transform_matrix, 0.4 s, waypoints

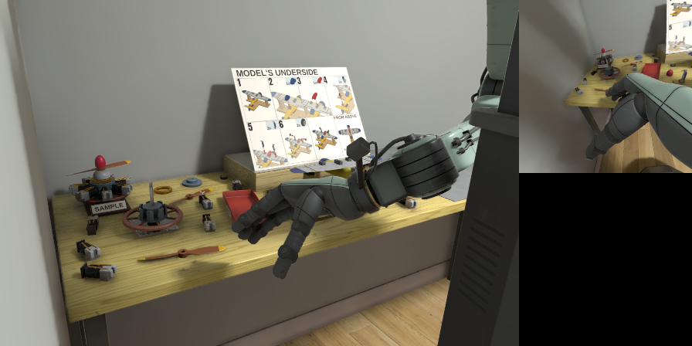R 104 310 903, -15 72 -67, 98 21 0, 115, tips 19 -13 148, 27 125 149, 5 126 150, -16 126 145. Camera -414 446 1196, 92 -23 -31, -24 -97 2
matrix: -0.145 0.978 -0.153 0.104 0.657 0.210 0.724 0.310 0.740 0.004 -0.673 0.903; gripper: 0.115; thumb: 0.019 -0.013 0.148; index: 0.027 0.125 0.149; middle: 0.005 0.126 0.150; ring: -0.016 0.126 0.145

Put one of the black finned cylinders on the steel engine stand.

matrix: -0.145 0.978 -0.153 0.104 0.658 0.211 0.723 0.310 0.739 0.004 -0.673 0.867
